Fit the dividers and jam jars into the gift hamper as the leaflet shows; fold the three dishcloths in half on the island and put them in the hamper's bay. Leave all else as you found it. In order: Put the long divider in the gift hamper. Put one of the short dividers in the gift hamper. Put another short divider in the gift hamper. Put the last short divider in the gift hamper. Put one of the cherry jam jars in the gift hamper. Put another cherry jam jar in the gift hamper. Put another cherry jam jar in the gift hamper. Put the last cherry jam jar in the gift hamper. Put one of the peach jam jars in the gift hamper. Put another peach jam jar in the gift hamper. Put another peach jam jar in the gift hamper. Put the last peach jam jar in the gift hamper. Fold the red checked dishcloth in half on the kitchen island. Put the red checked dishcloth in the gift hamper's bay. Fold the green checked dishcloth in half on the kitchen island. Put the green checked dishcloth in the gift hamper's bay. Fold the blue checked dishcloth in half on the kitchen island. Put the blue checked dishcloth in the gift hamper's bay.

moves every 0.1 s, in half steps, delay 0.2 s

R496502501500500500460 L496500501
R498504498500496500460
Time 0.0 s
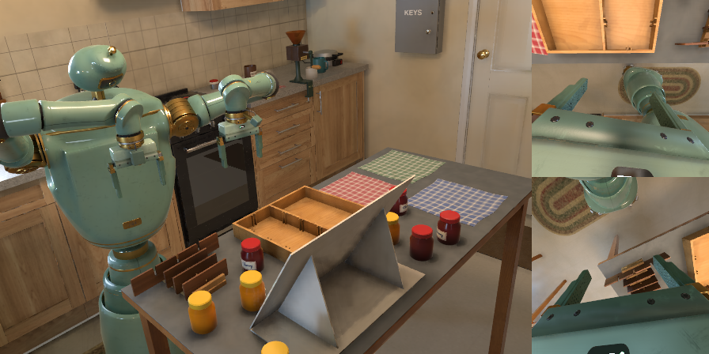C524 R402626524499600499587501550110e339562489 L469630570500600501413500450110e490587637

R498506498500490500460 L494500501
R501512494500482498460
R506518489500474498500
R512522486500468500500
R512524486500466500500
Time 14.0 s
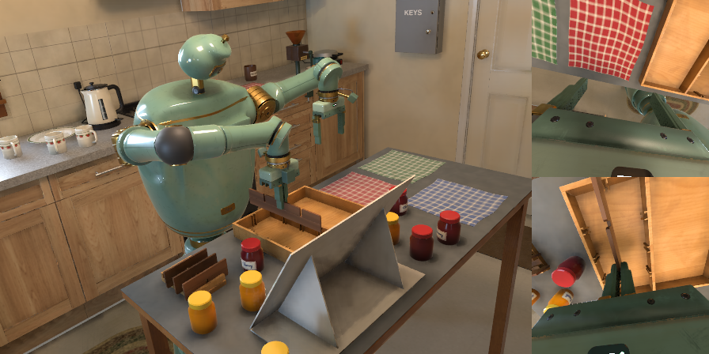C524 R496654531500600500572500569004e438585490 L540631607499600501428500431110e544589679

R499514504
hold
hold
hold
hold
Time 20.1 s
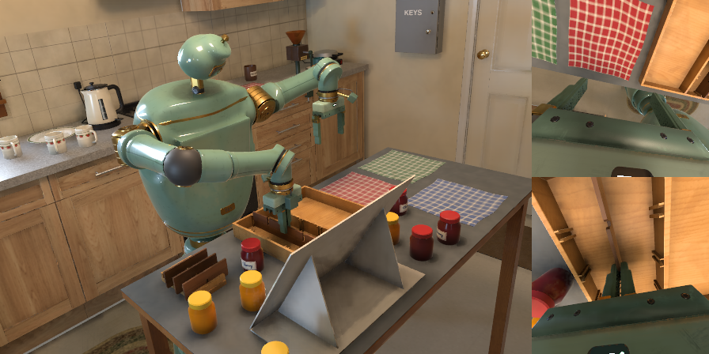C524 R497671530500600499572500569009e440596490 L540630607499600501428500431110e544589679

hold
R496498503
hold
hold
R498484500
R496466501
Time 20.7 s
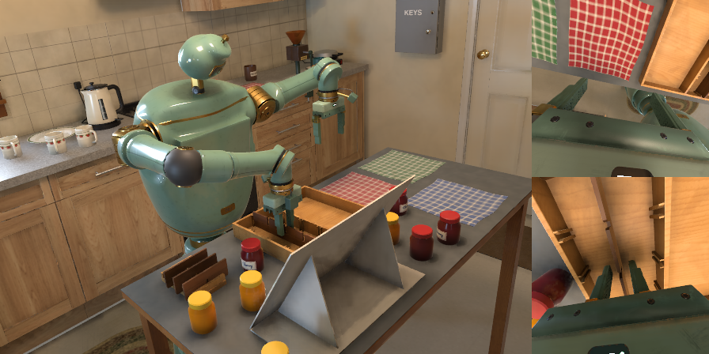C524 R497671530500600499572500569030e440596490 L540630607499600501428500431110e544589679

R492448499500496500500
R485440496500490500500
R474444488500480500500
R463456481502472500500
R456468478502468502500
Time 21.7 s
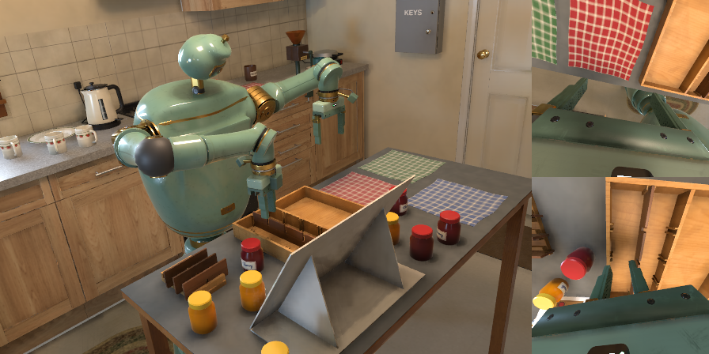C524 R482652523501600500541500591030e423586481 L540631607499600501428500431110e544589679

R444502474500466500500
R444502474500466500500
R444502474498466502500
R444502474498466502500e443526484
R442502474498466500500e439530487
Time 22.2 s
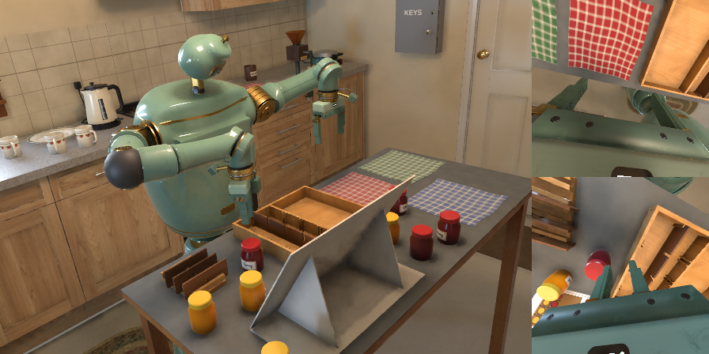C524 R469652516501600501514499599030e407590475 L540630607499600501428500431110e544589679

R442502474500466500500
R444500474500466500500
R444500474498466502500
R444502474498466502500
R444502474500466500500
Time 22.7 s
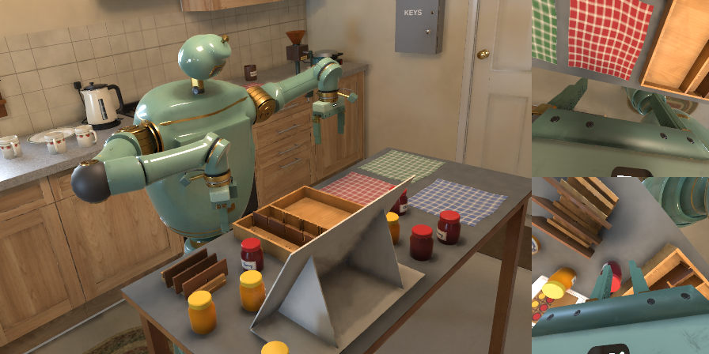C524 R454652509501600501482500598030e388595474 L540630607499600501428500431110e544589679

R444500474500466500500
R442502474498466500500
R445510472498466500500
R446518466498466502500
R447532459500466502500
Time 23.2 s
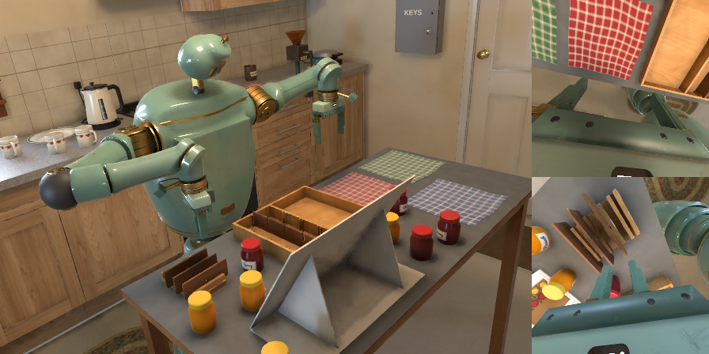C524 R440652502501600500452500588030e368599477 L540630607499600501428500431110e544589679

R453540459500468500500
R463536467498474500500
R474524476498482500500
R486512488
hold
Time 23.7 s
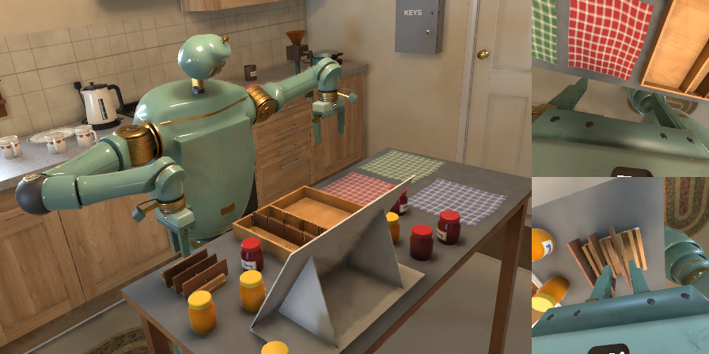C524 R428660493500600500430500572030e354603484 L540630607499600501428500431110e544589679

hold
hold
R499508504500498500500
R499518504
R499532504498498500500
R498540502
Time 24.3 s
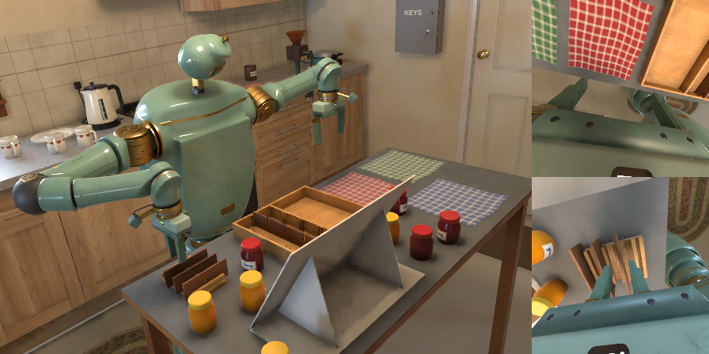C524 R427662492500600501428500570030e353604484 L540630607499600501428500431110e544589679

R498536502
R498524502
hold
R498504502
hold
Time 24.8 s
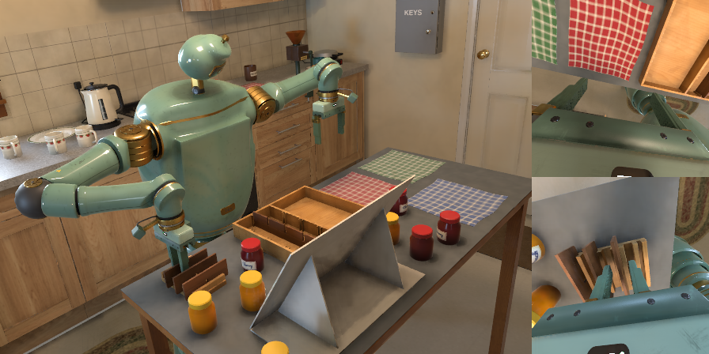C524 R427670492500600500428500569030e354606484 L540630607499600501428500431110e544589679

hold
R496500503500500500470
R496500501
hold
hold
hold
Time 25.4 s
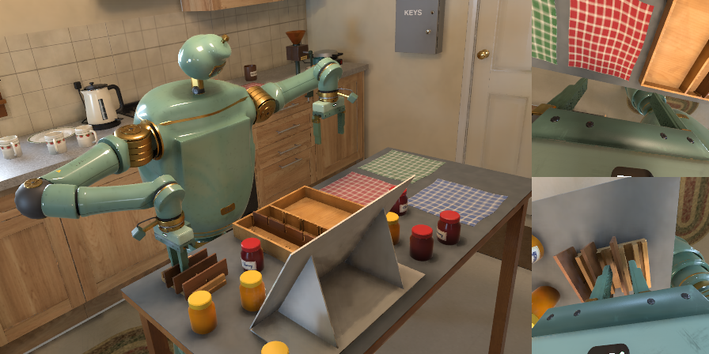C524 R427670492500600500428500569030e354606484 L540630607499600501428500431110e544589679

hold
hold
R496488503
R498472502
R503452508
R510438513
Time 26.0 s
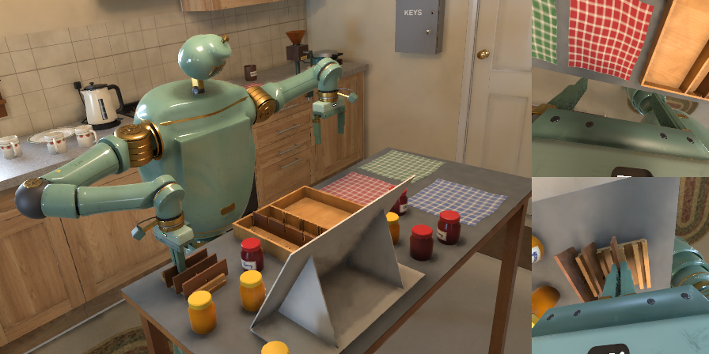C524 R427668492500600500428500569004e354605484 L540631607499600501428500431110e544589679

R517438522
R527448528
R538466539
R548482547502502500500
R554492552
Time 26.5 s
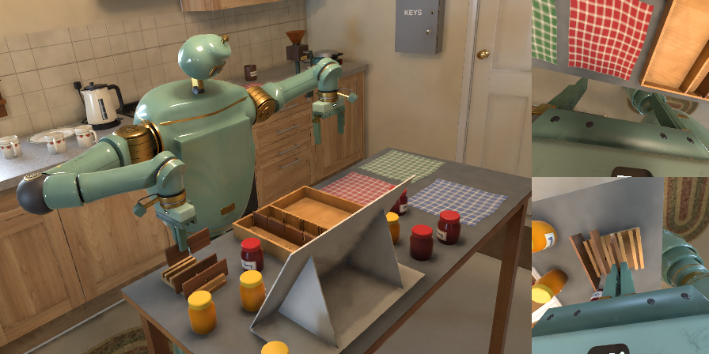C524 R433654497500600499428500569004e362601480 L540630607499600501428500431110e544589679

R557496554
R557500554
R555500554500502498500
R555498554
R555498554
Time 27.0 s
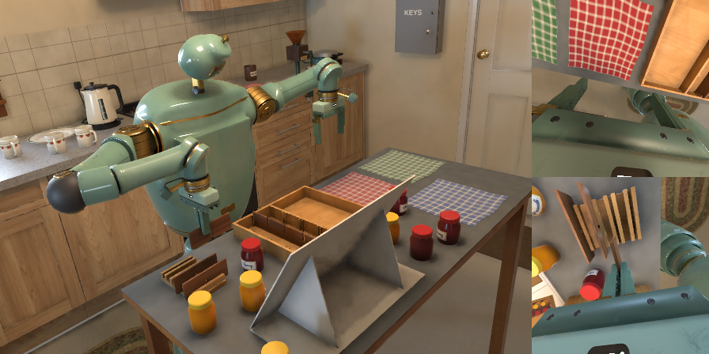C524 R447653509499600500429500570004e386599474 L540630607500600501428500431110e544589679

R555500554502502500500
R557500554
R557498554
R555498554
R555500554502502498500
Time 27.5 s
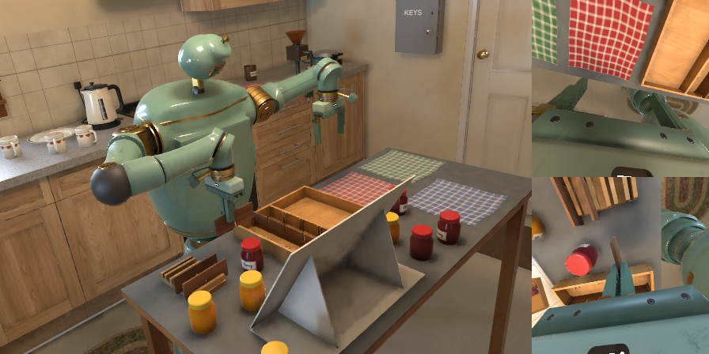C524 R462652523499600500430500572004e410595476 L540630607500600501428500431110e544589679

R554504552
R552514551
R545522546
R534524535
R522520523
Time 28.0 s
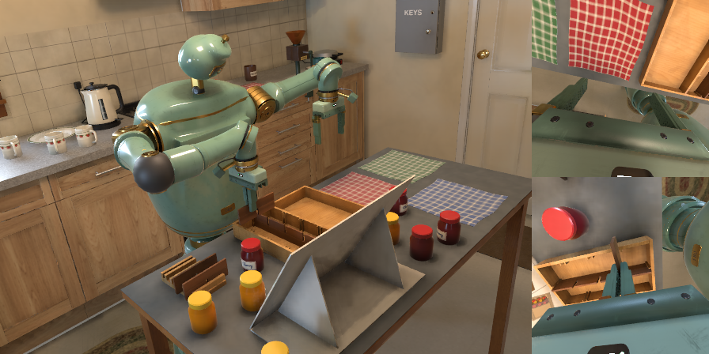C524 R477654536500600500431500572004e430595483 L540631607500600501428500431110e544589679

R510512513
hold
hold
hold
R496502501
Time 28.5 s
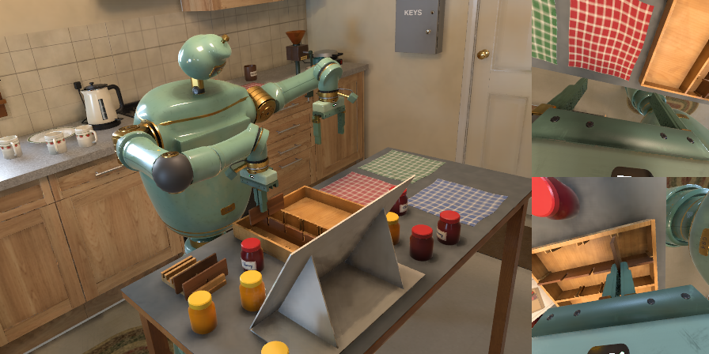C524 R481657540500600500431500572004e434597485 L540630607499600501428500431110e544589679

R498504500
R498506500498502500500
R498510500
R498510502
R498512502
R498512502
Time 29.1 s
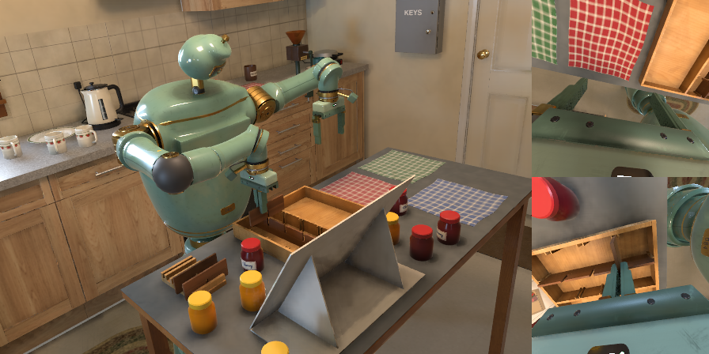C524 R481659540500600499431500573004e434598485 L540631607499600501428500431110e544589679

R498512500
R498512500
R498512502
R496512503
R496512503
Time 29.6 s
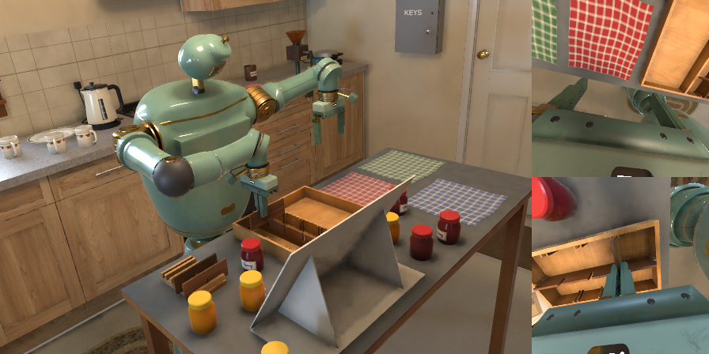C524 R481662539500600499431500573004e434600485 L540631607499600501428500431110e544589679

R498512502
R498512502
R498512502
R498512502
R498512502
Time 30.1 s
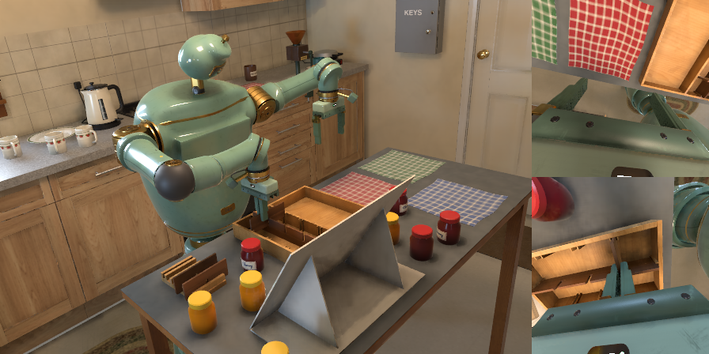C524 R481665540500600499431501573004e434603485 L540631607499600501428500431110e544589679

R498512502
R498512500
R498512500
R498512502
R498512502
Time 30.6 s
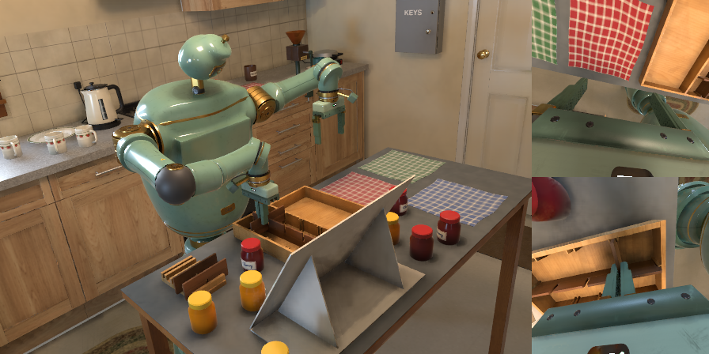C524 R481668539500600499431500573004e434605485 L540631607499600501428500431110e544589679

R498510502
R498510502e496524499
R496510503
R498508500
R498500500
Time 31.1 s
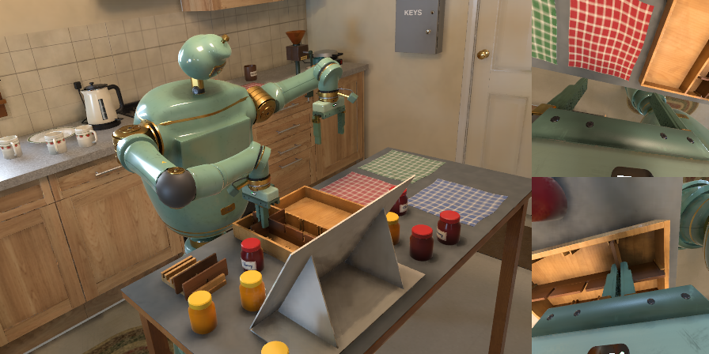C524 R481671540500600499431500573004e434608485 L540631607499600501428500431110e544589679

hold
hold
hold
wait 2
R498502502500500500524
hold
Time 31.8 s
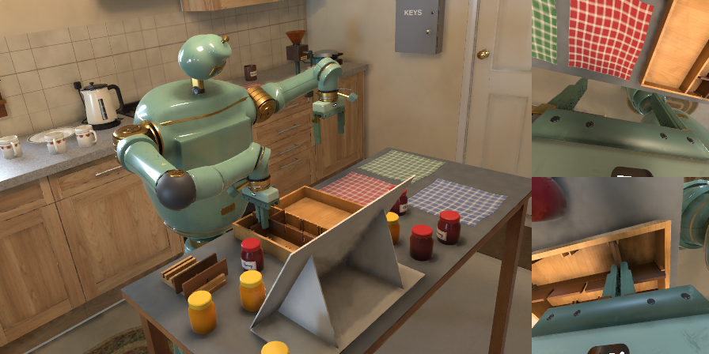C524 R481671540500600499431500573004e434608485 L540631607499600501428500431110e544589679

R498500502
hold
hold
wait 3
R496486503
R496470501
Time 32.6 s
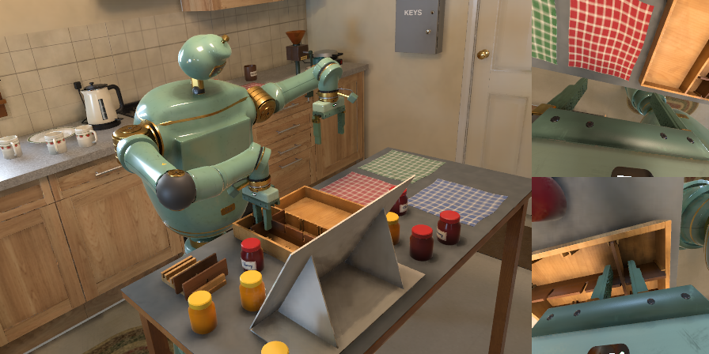C524 R481671539500600500431500573028e434608485 L540631607499600501428500431110e544589679

R494450499
R491436495
R479434483
R467444469
R457462456
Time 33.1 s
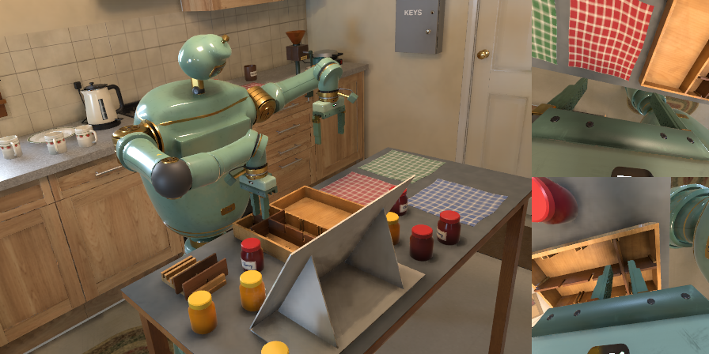C524 R479658538500600499431501573028e432597484 L540631607499600501428500431110e544589679

R451478447500498502500
R449490441e422516467
R448498439
R448502437498498500500
R446500437
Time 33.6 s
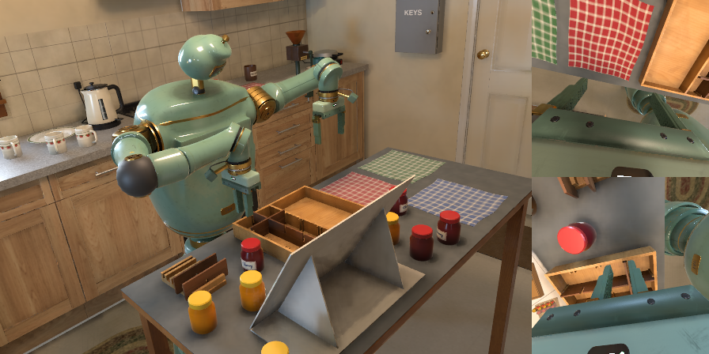C524 R466652522500600500430500572028e412595476 L540631607499600501428500431110e544590679

R446500439
R448502439500498502500
R448502437
R448500437
R448498437498498500500
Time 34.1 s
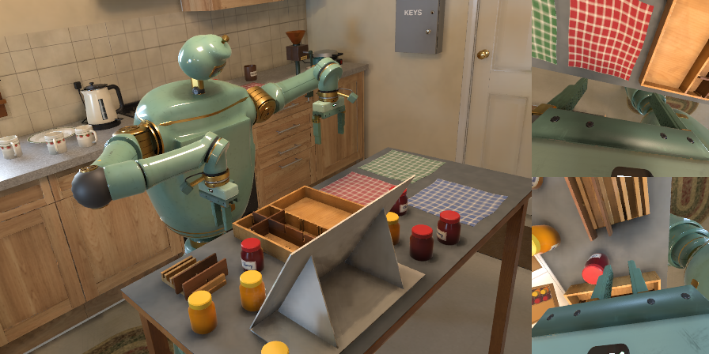C524 R454652507500600500429500571028e388598473 L540631607499600501428500431110e544590679

R448500439
R449506441
R451514445
R456530452498498500500
R461548459
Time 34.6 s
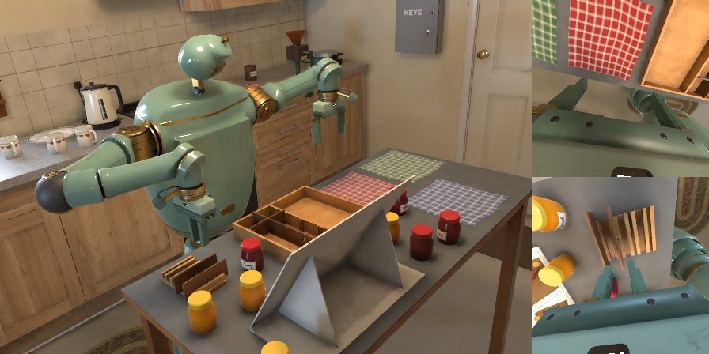C524 R439653490500600500428500570028e368601477 L540630607499600501428500431110e544589679

R472562476
R484568488
R493558497
R498542500
R498520502
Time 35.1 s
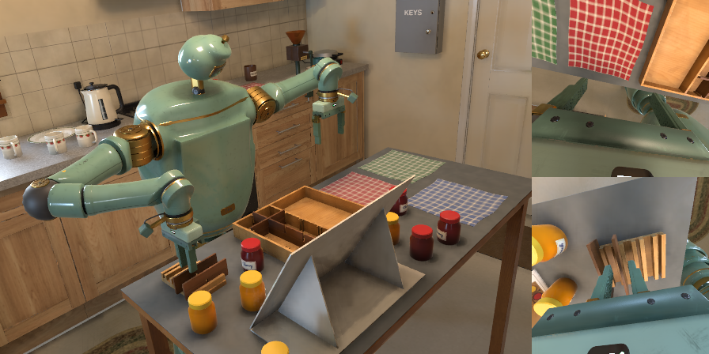C524 R434668485499600500428500569028e360607480 L540630607499600501428500431110e544589679

R498506502
hold
hold
R498500502500500500472
hold
R498502502500502500500
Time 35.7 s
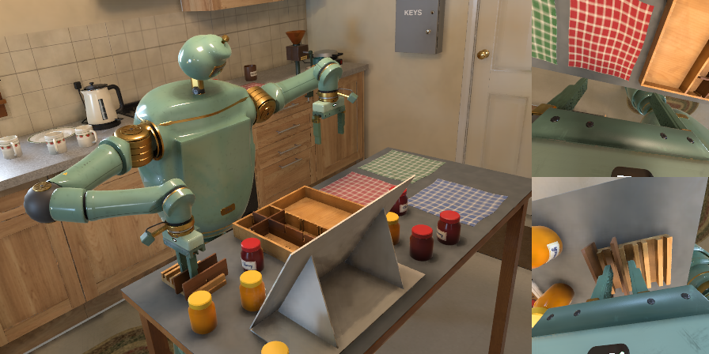C524 R434670485500600499428500569023e361608480 L540630607499600501428500431110e544589679

R501502504
hold
R498502502502500498500
hold
hold
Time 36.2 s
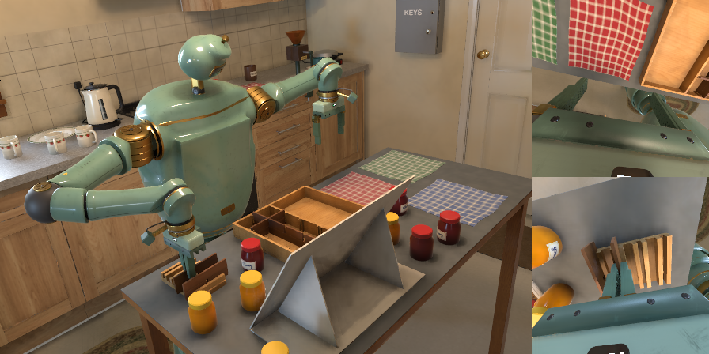C524 R435670485500600500428500570004e361608480 L540630607499600501428500431110e544589679

hold
R498488502
R498472502
R503448506
R505430509
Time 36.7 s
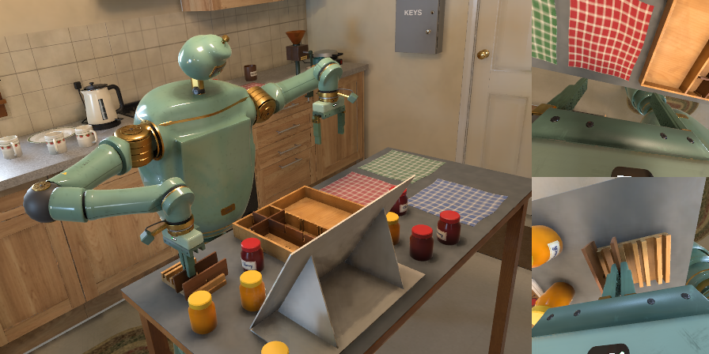C524 R434667485501600500428500570004e360607481 L540631606499600501428500431110e544589679

R513424516
R522432523
R537450531
R548470539
R557486544500502502500
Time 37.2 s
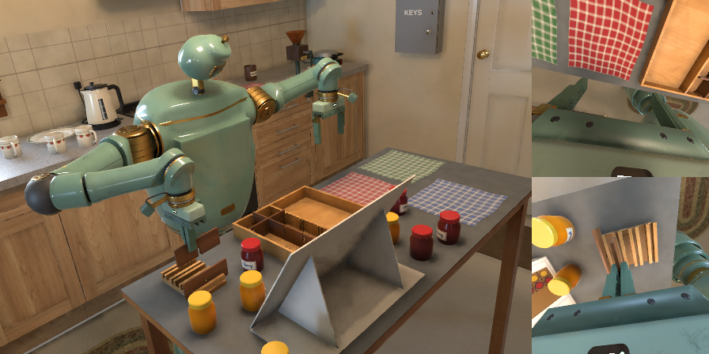C524 R440650489501600500429500570004e366601478 L540630607500600501428500431110e544589679

R564496547
R566500549
R566502551
R566502551500502498500
R568502550
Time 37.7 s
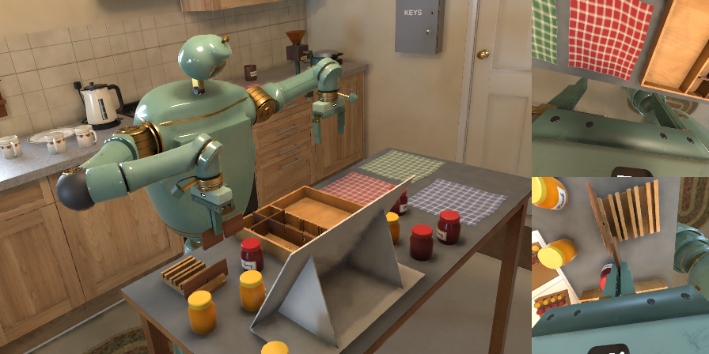C524 R457649501499600500429499571004e389597473 L540631607500600501428500431110e544589679

R568502548
R566502549
R566502549502502498500
R566502549
R564504549500502498500
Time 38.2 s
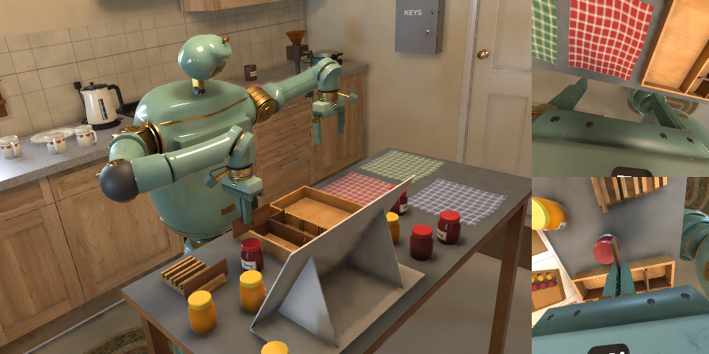C524 R475649513499600500430499572004e412595476 L540630607500600501428500431110e544589679

R562510547
R555526544
R544540540
R531540532
R519528519
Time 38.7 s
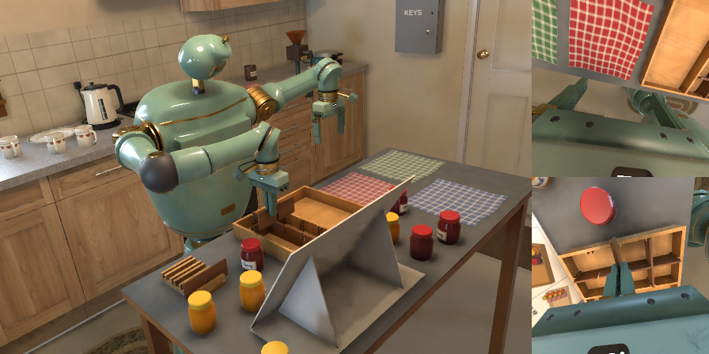C524 R491655525499600499431500572004e431597483 L540631607499600501428500431110e544589679

R507516509 L497500505
R501506504
hold
hold
hold
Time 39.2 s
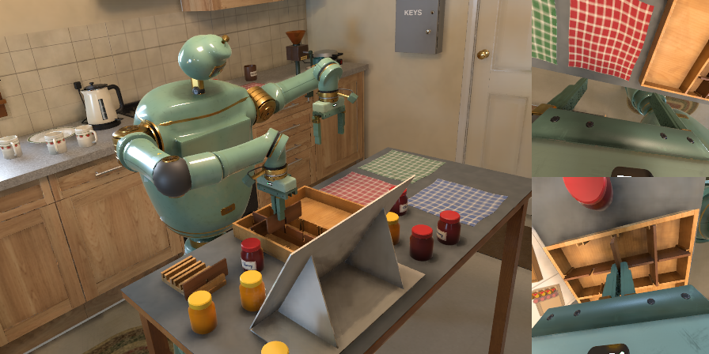C524 R493658527500600500431500572004e434600485 L540631607499600501428500431110e544590679

R496502501
R496504501
R496508501
R498510502
R498512502
R498512502
R498510500
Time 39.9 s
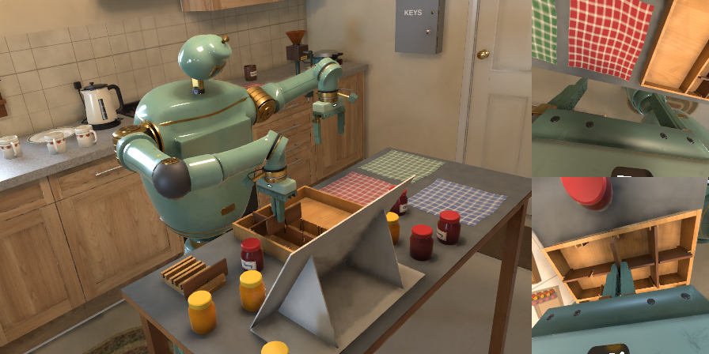C524 R493660527500600500431500572004e434601485 L540631607499600501428500431110e544590679

R498510500
R496512503
R496512503
R498510502
R498510502
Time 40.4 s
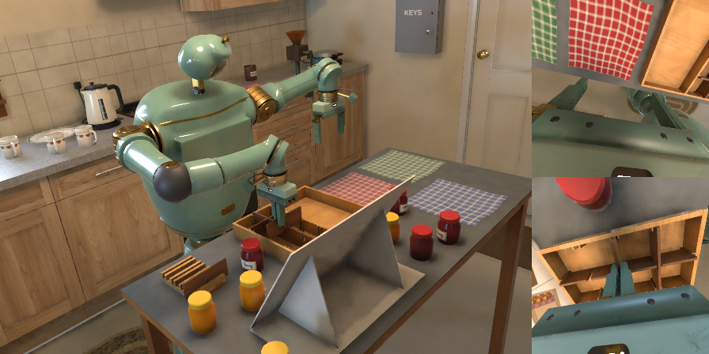C524 R493663527500600500431500572004e434603485 L540631607499600501428500431110e544590679

R498512502
R498512502
R498510502
R496510503
R496512503
